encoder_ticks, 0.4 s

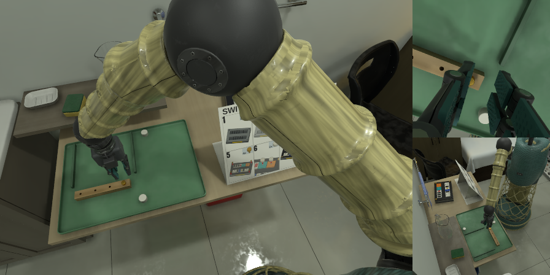R joints 132 -10 6 91 4 -42 44, 806 -70 96, -1 0 -100, -57 -82 1, 29. Torso joints 562. Base. Camera 367 64 800, 31 -47 -82, -83 -55 0
3554,1930,2116,3081,2090,1575,2548,29,562,0,0,2048

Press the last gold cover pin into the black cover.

3537,1924,2126,3065,2085,1581,2535,29,562,0,0,2048
